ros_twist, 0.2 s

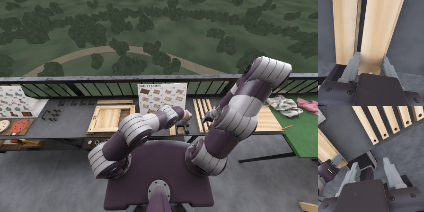R 303 -360 194, 1 0 -100, -33 -94 -1, 53. L 331 -194 47, 0 0 -100, -1 -100 0, 47. Base. Camera 12 -6 908, 53 -1 -85, -3 -100 0

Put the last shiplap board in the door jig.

right_twist: {linear: {x: 0.000, y: 0.000, z: 0.000}, angular: {x: 0.00, y: 0.00, z: 0.00}}
right_gripper: {position: 0.053}
left_twist: {linear: {x: 0.003, y: 0.175, z: 0.115}, angular: {x: 0.00, y: 0.00, z: 0.00}}
left_gripper: {position: 0.037}
cmd_vel: {linear: {x: 0.000, y: 0.000}, angular: {z: 0.00}}
